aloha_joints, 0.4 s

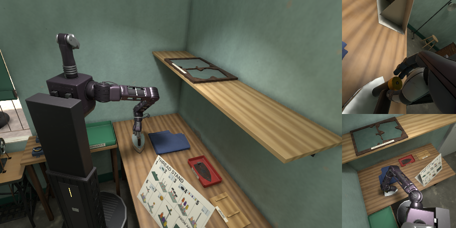R joints 76 49 -129 95 -83 73 29, 301 -287 137, 0 0 -100, -97 -25 0, 31, tips 13 18 104, 20 61 105, 6 61 106, -8 34 55, -18 33 50. Torso joints 875. Base. Camera -804 -671 1048, 85 12 -51, 19 -98 8
[1.322, 0.851, -2.250, 1.655, -1.457, 1.272, 0.512, 0.38, 0.013, 0.018, 0.104, 0.020, 0.061, 0.105, 0.006, 0.061, 0.106, -0.008, 0.034, 0.055, -0.018, 0.033, 0.050, 0.875, 0.000, 0.000, 0.000]

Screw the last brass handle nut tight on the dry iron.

[1.357, 0.772, -2.343, 1.790, -1.726, 1.330, 0.383, 0.38, 0.013, 0.017, 0.104, 0.020, 0.061, 0.105, 0.006, 0.061, 0.106, -0.008, 0.034, 0.055, -0.018, 0.033, 0.050, 0.875, 0.000, 0.000, 0.000]
